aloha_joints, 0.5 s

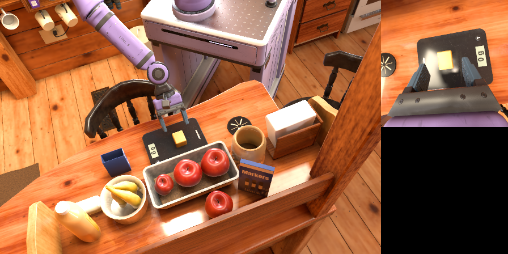R joints 36 68 56 125 -148 28 -96, 781 99 93, 46 47 -75, 72 -70 0, 70. Camera 1341 506 1062, -48 -30 -82, -42 91 -8
[0.622, 1.195, 0.977, 2.180, -2.586, 0.486, -1.670, 0.74]

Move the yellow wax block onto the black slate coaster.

[0.566, 1.277, 0.952, 2.108, -2.615, 0.518, -1.664, 0.74]
